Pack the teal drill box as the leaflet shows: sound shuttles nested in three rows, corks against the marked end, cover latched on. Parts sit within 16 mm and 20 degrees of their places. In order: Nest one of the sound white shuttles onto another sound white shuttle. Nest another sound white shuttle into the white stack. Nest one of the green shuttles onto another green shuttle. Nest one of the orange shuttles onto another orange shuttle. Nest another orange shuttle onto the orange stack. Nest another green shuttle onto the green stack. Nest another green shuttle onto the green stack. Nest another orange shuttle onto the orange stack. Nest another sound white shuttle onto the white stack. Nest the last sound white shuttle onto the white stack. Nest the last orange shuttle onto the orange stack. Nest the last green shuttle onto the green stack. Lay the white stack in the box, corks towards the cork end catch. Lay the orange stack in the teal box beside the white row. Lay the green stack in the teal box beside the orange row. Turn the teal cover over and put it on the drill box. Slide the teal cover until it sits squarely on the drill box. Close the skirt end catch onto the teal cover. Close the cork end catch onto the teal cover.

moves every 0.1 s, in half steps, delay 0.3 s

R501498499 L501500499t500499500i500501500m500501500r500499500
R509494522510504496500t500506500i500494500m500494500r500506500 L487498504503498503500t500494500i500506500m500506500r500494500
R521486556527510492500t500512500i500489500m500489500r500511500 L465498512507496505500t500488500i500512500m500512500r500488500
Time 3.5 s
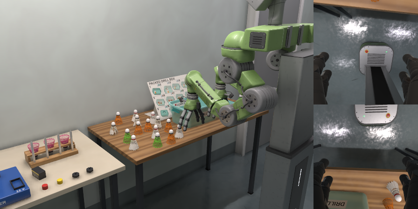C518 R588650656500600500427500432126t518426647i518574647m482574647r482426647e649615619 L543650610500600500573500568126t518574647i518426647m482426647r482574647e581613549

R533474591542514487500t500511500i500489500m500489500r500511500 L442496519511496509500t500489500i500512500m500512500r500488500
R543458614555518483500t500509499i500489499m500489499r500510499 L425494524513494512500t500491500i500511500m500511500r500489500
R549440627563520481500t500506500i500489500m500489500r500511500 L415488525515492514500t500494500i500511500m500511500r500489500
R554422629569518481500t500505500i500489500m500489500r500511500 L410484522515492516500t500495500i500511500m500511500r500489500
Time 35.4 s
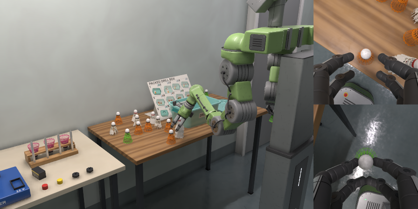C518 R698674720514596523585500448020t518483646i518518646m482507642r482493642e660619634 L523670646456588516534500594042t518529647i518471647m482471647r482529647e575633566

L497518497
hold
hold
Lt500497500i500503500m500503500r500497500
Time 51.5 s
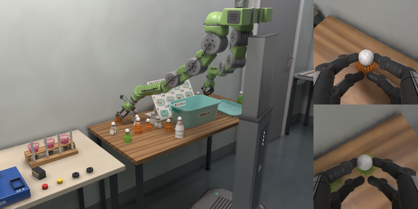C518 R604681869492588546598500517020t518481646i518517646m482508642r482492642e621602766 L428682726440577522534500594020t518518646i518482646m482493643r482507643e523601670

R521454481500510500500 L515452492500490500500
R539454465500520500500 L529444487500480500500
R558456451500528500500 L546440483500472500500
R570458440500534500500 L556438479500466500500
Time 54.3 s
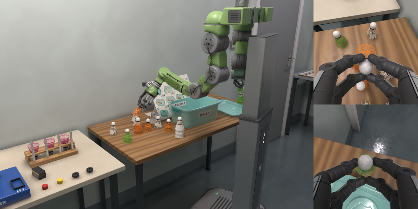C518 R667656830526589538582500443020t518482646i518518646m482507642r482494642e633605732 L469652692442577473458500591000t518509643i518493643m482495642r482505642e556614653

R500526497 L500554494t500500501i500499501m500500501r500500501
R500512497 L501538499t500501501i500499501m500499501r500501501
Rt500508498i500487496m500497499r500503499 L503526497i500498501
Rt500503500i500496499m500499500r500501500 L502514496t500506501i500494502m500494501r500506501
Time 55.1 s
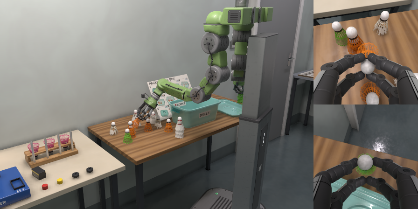C518 R668668831527588538582500443021t518481647i518518647m482507643r482493643e633608732 L468669685442577473458500591007t519512645i518490645m482490645r482510645e559618648

Rt500495500i500505499m500509501r500491501 Lt499506500i500496500m500496500r500509500
Rt500491501i500508500m500516503r500484503 Lr500506500
Rt500493500m500516503r500484503 Li500501500m500501500r500501500
Ri500505500m500512502r500488502 Lt500494499i500508498m500508498r500490498
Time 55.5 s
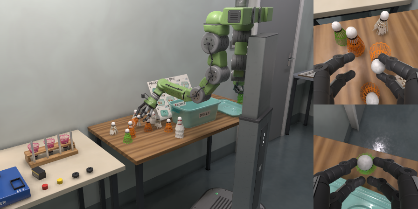C518 R668668831527588538582500443026t518479646i518521647m482510643r482491643e633608732 L467669685442577473458500591042t518531646i518472647m482472647r482530647e559618648

Rt500499500m500507501r500493501 Lt500489498i500514496m500514496r500482496
Lt500487497i500516495m500516495r500481495
R500496497m500502501 L501496499i500508498m500508498r500489498
R497482494 L506482500t500498500i500499501m500499501r500500501
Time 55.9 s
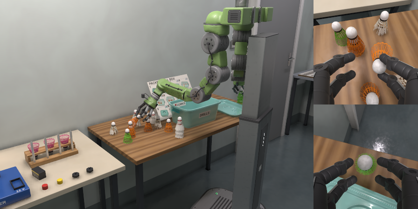C518 R668668831527588538582500443041t518471646i518528647m482526646r482474646e633608732 L467669685442577473458500591038t518529646i518476646m482475646r482528646e559618648

R493466493 L513468502t500503502i500493503m500493503r500506503
R479456492501496501500r500499500 L519460507503504495500t500505502i500491503m500492503r500508503
R461458495500490500500 L525464510503508489500t500504501i500493502m500493502r500507502
R433474506500482500500 L532476515507512481500t500503501i500494501m500494501r500506501
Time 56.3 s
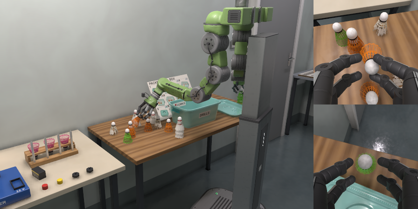C518 R668665830527588538582500443042t518471646i518529647m482529647r482472646e633608731 L468666686442577473458500591020t519520644i518485643m482485643r482516643e559618648

R411494515500476500500 L539492516509516474500t500502501r500505501
R400506520500472500500 L541500519509518468500t500502500i500497500m500496500
R400506520500472500500 L540502521510520469500i500498500r500503500
R400504520500472503500 L537504518510518472500i500498500
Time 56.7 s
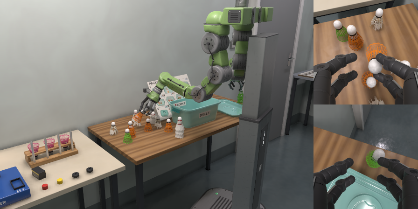C518 R657659831523588541587500451042t518471646i518529647m482529647r482471646e631606729 L474660689448583480464501593034t519526646i518476646m482476646r482523646e560617647

R401504521500472503500 L535504515508516476500t500501500
R403504520501470501500 L528502513507512481500
R401504518501470501500 L519500510505510485500
R400504520501472501500 L511500503502504490500m500499500r500501500
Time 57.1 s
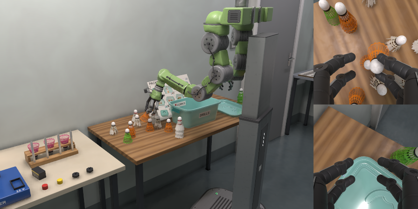C518 R635660836515588545595500469042t518471646i518529647m482529647r482471646e629607730 L483661693464593491477501597038t519527646i518474646m482473646r482526646e560615646

R400504520500472500500 Li500499500
R400504520499472501500
R403502520500472503500
R411504518501474501500
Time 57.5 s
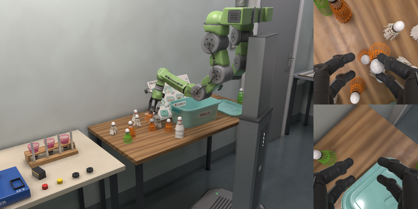C518 R614662840506588547599499490042t518471646i518529647m482529647r482471646e626606734 L487662695473596495483500598039t519528646i518473646m482473646r482527646e559614646

R423502515501476501500
R438500512500482503500
R453500507500486503500
R474498504501492501500
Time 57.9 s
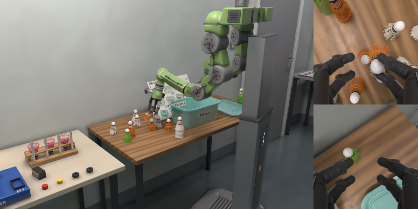C518 R593663845497588547600499509042t518471646i518529647m482529647r482471646e621605741 L487662695473596495482500598040t519528646i518472646m482472646r482528646e559614646

R492498500
hold
hold
L499482501499498496500
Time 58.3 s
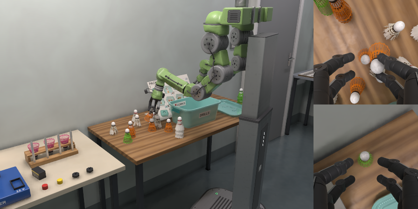C518 R585663847492588546599500517042t518471646i518529647m482529647r482471646e618604745 L487662695473596495482500598040t519528646i518472646m482472646r482528646e559614646

L494466503496496490500
L489452494494492484500
L487452477491490481500
L486462448491488481500
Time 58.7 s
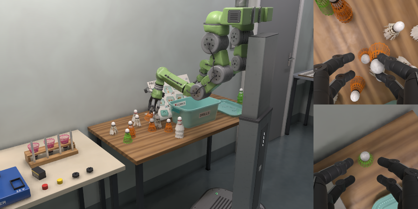C518 R585663847492588546599500517042t518471646i518529647m482529647r482471646e618604745 L486659696475597494481501598040t519528646i518472646m482472646r482528646e559613647

L485476423491488481500
L485486409493488480500
L486492406491490481500
R500498497 L487508410491490481500
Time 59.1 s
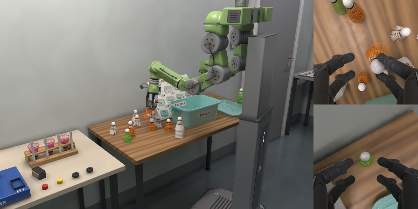C518 R585663847492588546599500517042t518471646i518529647m482529647r482471646e618604745 L484651689488598487475509596040t519528646i518472646m482472646r482528646e552607651

L486524418491492484500
L489552443494494490500
L495574467496496496500
L501576486499498499500
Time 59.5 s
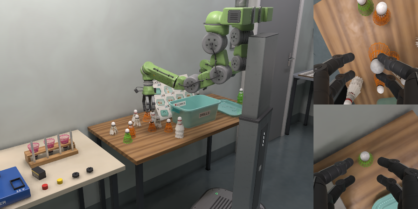C518 R585663847492588546599500517042t518471646i518529647m482529647r482471646e618604745 L481651670503598482470518593040t519528646i518472646m482472646r482528646e548602647

L502566496
L503552500
L503540500
L501526499
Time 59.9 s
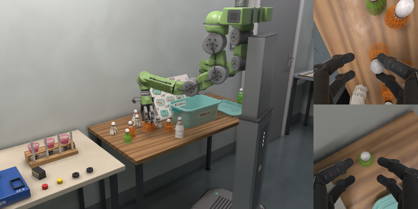C518 R585663847492588546599500517042t518471646i518529647m482529647r482471646e618605745 L480665664508598480468522592040t519528646i518472646m482472646r482528646e546607646

L501518499
L500514500
L501514501
L500512503
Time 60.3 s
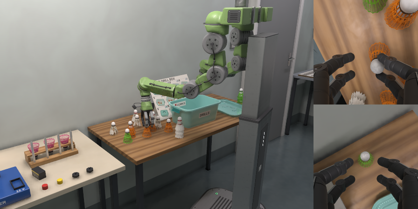C518 R585663847492588546599500517042t518471646i518529647m482529647r482471646e618605745 L480673664507598479468522592040t519528646i518472646m482472646r482528646e546610646

L498510504
L498512504
L500512506t500501501i500499501m500499501r500501501
L498510507
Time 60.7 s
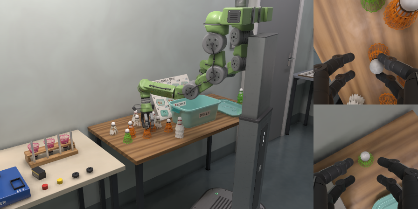C518 R585663847492588546599500517042t518471646i518529647m482529647r482471646e618605745 L480676665507598480468522592040t519528646i518472646m482472646r482528646e546611646

L498508507
L498504510
L498498510
L498498504
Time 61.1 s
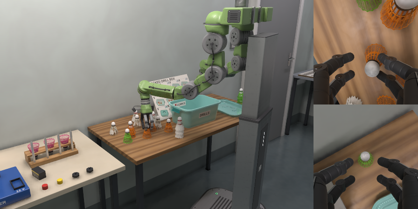C518 R585663847492588546599500517042t518471646i518529647m482529647r482471646e618604745 L479679666507598479468522592042t519529647i518471647m482471647r482529647e545612647

hold
hold
R498526507 L508498500507500505500
R495554515 L514496504515500511500
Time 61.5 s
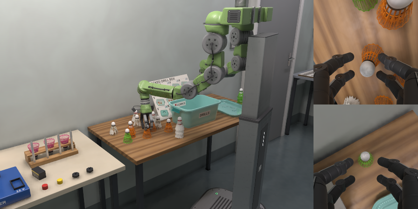C518 R585663847492588546599500517042t518471646i518529647m482529647r482471646e618605745 L478679668507598480468522592042t519529647i518471647m482471647r482529647e544612648

R495566518 L518496505518502514500
R499562517 L518496505519502515500
R499548511 L515498502518500514500
R500534506 L513498502514500509500
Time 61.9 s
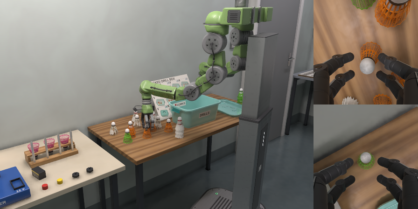C518 R584671849492588546599500517042t518471646i518529647m482529647r482471646e617605748 L480679669502599486467514594042t519529647i518471647m482471647r482529647e548613646

R499516501 L506498500507500505500
L501498499504500502500
hold
Rt500502500i500497500m500497500r500502500 L501500499t500496500i500503500m500503500r500497500
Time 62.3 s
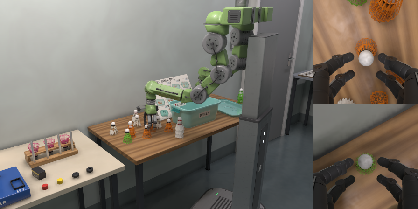C518 R584680852492588546599500517042t518471646i518529647m482529647r482471646e615606752 L483678670494600497468501595042t519529647i518471647m482471647r482529647e557616641

Rt500508500i500492500m500491500r500508500 Lt500491500i500509500m500509500r500491500
Rt500512500i500488500m500488500r500511500 Lt500487500i500513500m500512500r500487500
Rt500512500i500488500m500488500r500511500 Lt500494500i500506500m500506500r500494500
Rt500502500i500497499m500496499r500503500 Lt499494498i500507498m500507498r500493498
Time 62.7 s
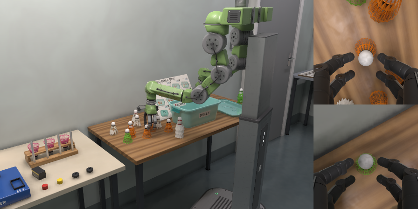C518 R583680852492588546599500517040t518472646i518528647m482527647r482472646e615607752 L483678670493600498468500595038t519527647i518473647m482473647r482527647e558616641

Rt500504498i500492497m500492497r500507498 Lt499491496i500513495m500511495r500489495
Rt500509496i500485494m500488495r500512495 Lt500488495i500518493m500516494r500484494
Rt500511495i500484494m500486494r500514494 Lm500512495r500488495
R501494499t500512496i500484494r500511496 L500496497t500488496i500518494m500507498r500493498
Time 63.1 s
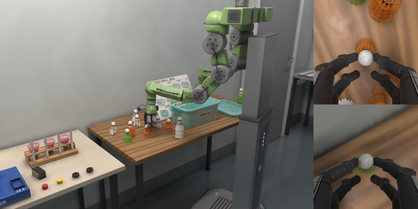C518 R584680852492588546599500517023t518481647i518520647m482516646r482482646e615607752 L483678670493600498468500595022t518518647i518480647m482483646r482517646e558616641

R501480499m500494498 L500480497
R506464497i500484494r500504499 L497462500500502500500
R525456491500508500500 L488446505500510500500
R548456481500518500500e517508474 L474436510500522500500
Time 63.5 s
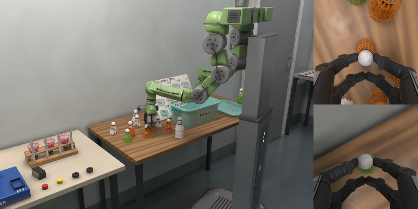C518 R584680852492588546599500517019t518483646i518518646m482506642r482493642e615607752 L483678670493600498468500595020t518517646i518482646m482493642r482506642e558616641

R571454474500524500500e525508465 L459426515500532500500e477486510
R587454471500528500500 L451420520500536500500
R594456470499532499500 L449422521499534499500
R595456471499534499500 L455430519499530499500
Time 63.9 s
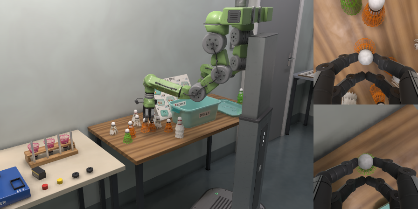C518 R590671849495588547600500509019t518483646i518518646m482505642r482493642e617607748 L479666672493600499478500598019t518517647i518482647m482493642r482506643e555613642

R595454471499532499500e511498485 L465444515500526500500e461456516
R598454469499532499500 L474458510500520500500
R598454469500532500500 L487476504
R598458469500532500500 L497490500
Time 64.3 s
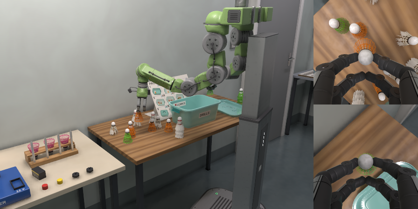C518 R610662843506588547599500487019t518483646i518518646m482505642r482493642e623607740 L469651677493600500502500600019t518517647i518482647m482493642r482506643e543607647

R597454470499532499500 Li499517493
R595456469499532499500 Li499517493
R585460472499530499500 Li499517493
R576464477500528497500 L501500499500502500500i499517493
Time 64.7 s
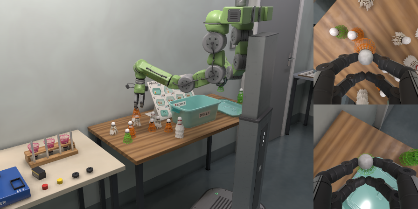C518 R630652837515588544594501466019t518483646i518518646m482505642r482493642e627606734 L466647678493600500508500600019t518517647i518482647m482493642r482506643e540602648

R563470481500522497500 Li498517493
R548478484500516500500 Li498516493
R526488490 Li498516493
R512496495499504499500 Li498516493
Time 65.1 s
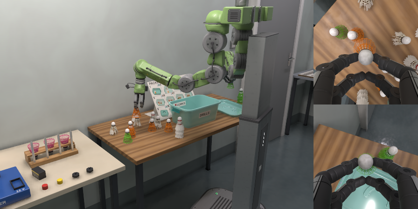C518 R647644832525588540585500447019t518483646i518518646m482505642r482493642e629604731 L466647678493600500509500600019t518517647i518482646m482493642r482506643e540602648

R503498497 Li498516494
Lt501488495i498516494
R504500499 L497500497i498516494
R523502498 L487502482i498516494
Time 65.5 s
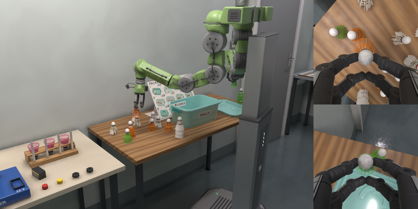C518 R652642830527588538582500443019t518483646i518518646m482505642r482493642e630603731 L466647678493600500509500600019t518517647i518482646m482493642r482506643e540602648

R546506497 L474506467i498516494
R562512498 L464514457i498516494
R568520498 L462526454i498516494
R552538499 L472544466i498516494
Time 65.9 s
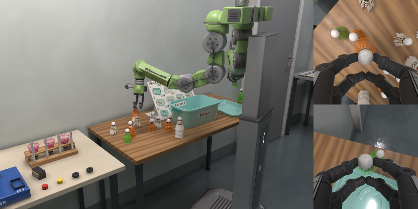C518 R655643830527588538582500443019t518483646i518518646m482505642r482493642e630603731 L464647676493600500509500600019t519517646i518482646m482493642r482506643e539602648

R533558498 L486558481i498516494
R514560498 L496558490i498516494
R506554497 L502550496i498516494
R503540497 L503538497i498516494
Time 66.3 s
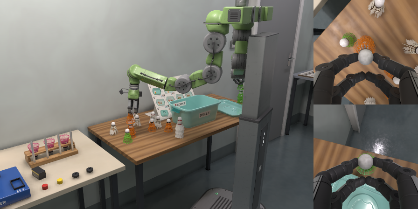C518 R667649830527589538582500443019t518483646i518518646m482505642r482493642e633604732 L457655668494600500509500600019t519517646i518482646m482493642r482506643e534602646

R501526499t500509497i500488496m500497499r500503499 L501524499t500491497i498512496m500503499r500497499
R500512497t500503499i500496499m500499500r500501500 L501512499t500497499i499504499m500501500r500499500
R500504497t500499500i500501500m500501500r500499500 Lt500501500i500499500m500499500r500501500
Rt500499500i500501500m500501500r500499500 Lt500501500i500499500m500499500r500501500
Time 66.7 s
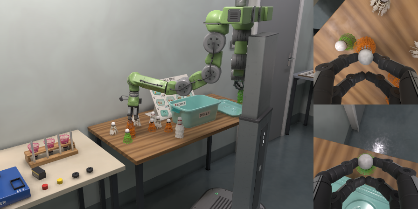C518 R668660830527588538582500443019t518483646i518518646m482505642r482493642e633607732 L457664668494600500509500600019t519517646i518482646m482493642r482506643e535606645

Rt500498500i500501500m500502500r500498500 Lt500502500i500499500m500498500r500502500
Rt500498500i500502500m500503500r500497500 Lt500502500i500498500m500497500r500503500
Rt500494500i500506500m500508501r500491501 Lt500506500i500495500m500491501r500509501
Rt500491500i500510500m500517503r500485503 Lt500510500i500490500m500484503r500517503
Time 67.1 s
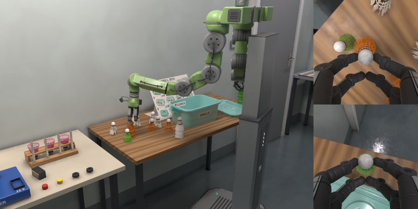C518 R668661830527588538582500443023t518481646i518520646m482507643r482491643e633608731 L457665668493600500509500600023t519519647i518480647m482492643r482507643e535607645

Ri500507500m500517503r500485503 Lt499508500i500493500m500484503r500516503
Rm500513502r500489502 Lm500488502r500512502
Rm500507501r500493501 Lm500493501r500507501
Rm500504501
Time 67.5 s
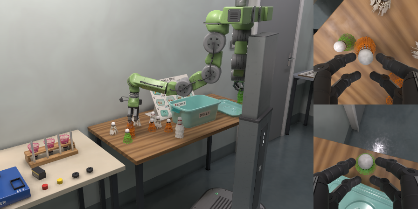C518 R668661830527588538582500443037t518473646i518527647m482518645r482481645e633608731 L457665668493600500509500600038t519527647i518473647m482481645r482519645e535607645

R501496499 L501496499
R499482496 L501482499
R493464493m500501500 L503464500
R482450492501494501500 L511452509501504501500
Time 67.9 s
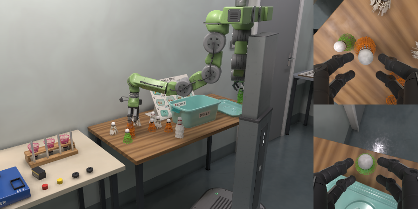C518 R668661830527588538582500443042t518471646i518529647m482528646r482472646e633608731 L457665668493600500509500600042t518529647i518471647m482472646r482528646e535607645

R465446494501488501500 L523450523501508504500
R439450501500482500500 L540458548502514509500
R417458507500476500500 L554470570505520512500
R405462510501472501500 L561476580505524512500
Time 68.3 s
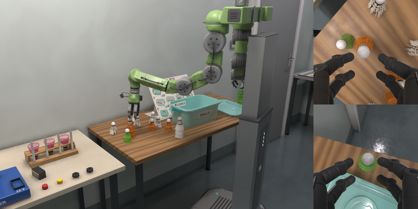C518 R665653829526588540584500445042t518471646i518529647m482529647r482472646e632606730 L458658669492600501511500599042t518529647i518471647m482472646r482528646e536605645

R403462511501470501500 L562478581505524512500
R402462510501470501500 L562478581505524512500
R402460507501470501500 L561478580505524514500
R401460506501470501500 L561478580505524514500
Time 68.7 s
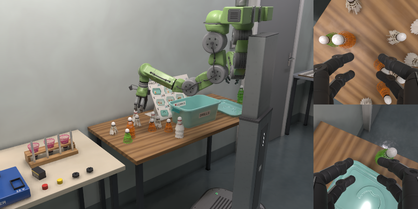C518 R647644831519588544592500460042t518471646i518529647m482529647r482472646e630604728 L469651684484599505525499597042t518529647i518471647m482472646r482528646e545607647

R402462501501470501500 L561478580505524512500
R404460495501470501500 L561476580505526512500
R403460487501470501500 L559478578505524512500
R403462482501470501500 L554480570505522512500
